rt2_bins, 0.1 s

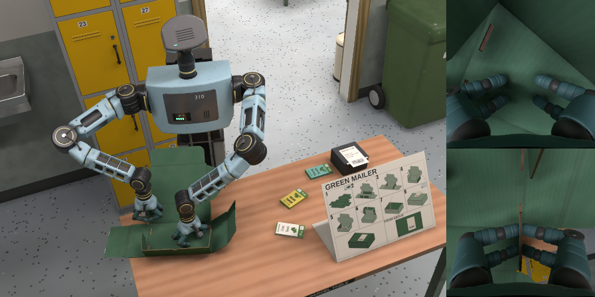R 324 -214 843, 4 -4 -100, 2 -100 4, 0, tips 19 -6 107, 19 7 108, -19 6 108, -19 -7 109. L 408 -49 797, 0 0 -100, 54 -84 0, 37, tips 19 27 111, 19 -27 111, -19 -26 111, -19 26 111. Base. Camera 1525 137 2223, -76 -2 -65, 4 100 -8

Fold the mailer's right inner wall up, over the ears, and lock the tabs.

0 132 130 124 129 132 139 255 128 128 128 128 128 128 128 128 128 128 128 128 128 128 128 128 128 128 160 128 128 128 128 128 128 128 128 128 128 128 128 128 128 128
